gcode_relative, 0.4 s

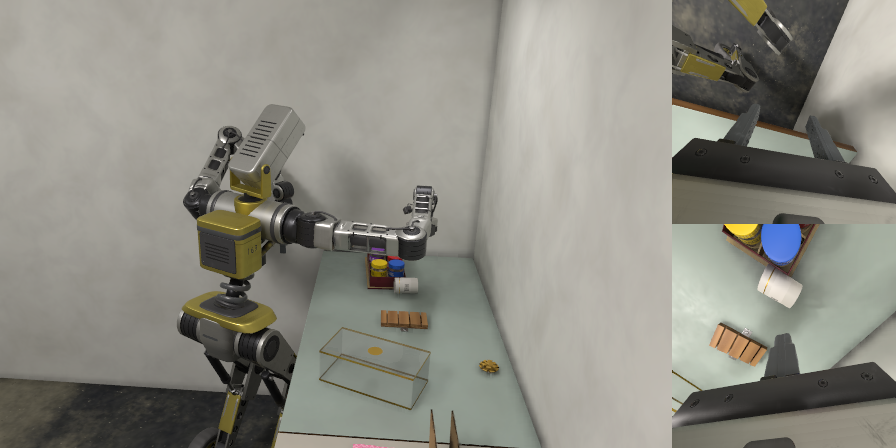R 390 -439 171, 0 -1 -100, 96 -29 0, 0. L 270 40 133, 0 0 -100, 86 51 0, 65. Base. Camera -1293 -1074 938, 81 47 -35, 50 -86 2

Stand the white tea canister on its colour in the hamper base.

T1 G91 G1 X13.1 Y33.7 Z-35.6 A0.5 B-0.5 C-27.1 S40.0
